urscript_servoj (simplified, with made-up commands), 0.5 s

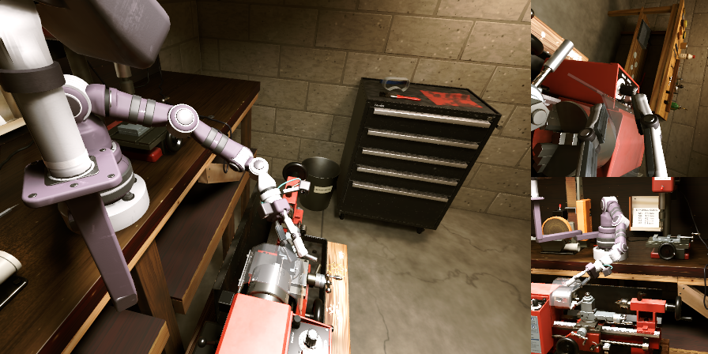R joints 10 103 -41 40 27 36 -24, 284 -318 1040, -8 -88 -47, 17 -48 86, 24. Camera 26 -574 1465, 47 67 -58, 84 -54 5
servoj([0.1767, 1.7941, -0.7130, 0.6903, 0.4800, 0.6245, -0.4270])
rq_move(188)

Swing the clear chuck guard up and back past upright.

servoj([0.0553, 1.6678, -0.6206, 0.9111, 0.7078, 0.6302, -0.2373])
